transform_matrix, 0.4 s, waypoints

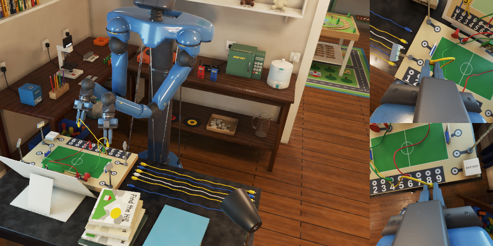R 447 -291 144, 53 0 -85, 0 -100 0, 12. L 581 -44 167, 48 20 -85, 30 -95 -5, 12. Base. Camera 1935 696 1306, -81 -20 -55, -29 95 8
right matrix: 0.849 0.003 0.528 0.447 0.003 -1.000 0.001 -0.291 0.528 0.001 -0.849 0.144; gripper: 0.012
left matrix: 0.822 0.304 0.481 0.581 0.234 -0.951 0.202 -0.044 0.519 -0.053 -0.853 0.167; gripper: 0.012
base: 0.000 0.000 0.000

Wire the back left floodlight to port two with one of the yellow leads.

right matrix: 0.849 0.005 0.528 0.447 0.006 -1.000 0.000 -0.291 0.528 0.003 -0.849 0.144; gripper: 0.000
left matrix: 0.797 0.346 0.496 0.721 0.291 -0.938 0.187 -0.012 0.530 -0.005 -0.848 0.119; gripper: 0.000
